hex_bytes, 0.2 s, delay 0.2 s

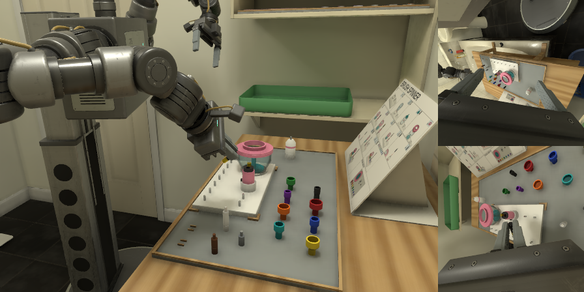R 24 272 700, 49 71 51, 2 57 -82, 9. L -47 109 1209, -7 80 -59, 53 53 66, 110. Base. Camera 440, -1 35 94, 100 2 0

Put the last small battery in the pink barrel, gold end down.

80C6F58AF87985E475F0F800800800800800800000800800800
